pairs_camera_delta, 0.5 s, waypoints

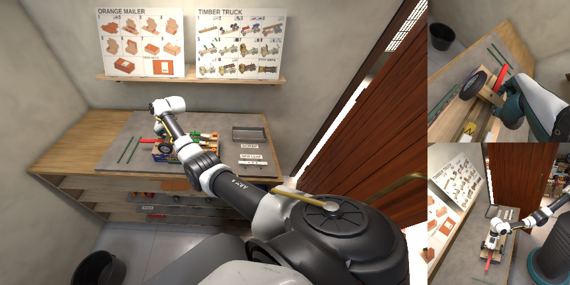R -234 -29 797, 14 52 85, -99 5 13, 11, tips 15 28 124, 16 64 125, 6 45 63, -11 43 56, -22 42 51. Base. Head -33 46. Camera 689, 0 -69 -72

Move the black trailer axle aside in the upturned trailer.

position x=+0 y=-1 z=-1 rotation rx=-0.1 ry=-0.8 rz=+0.5 grip=+4 thumb thumb_x=+0 thumb_y=-3 thumb_z=+0 index index_x=+0 index_y=+4 index_z=+0 middle middle_x=+0 middle_y=+0 middle_z=+0 ring ring_x=+0 ring_y=+0 ring_z=+0 little little_x=+1 little_y=+0 little_z=+0 | base forward=+0 left=+0 turn_left=+0.0 | head pan=+0.7 tilt=-0.1
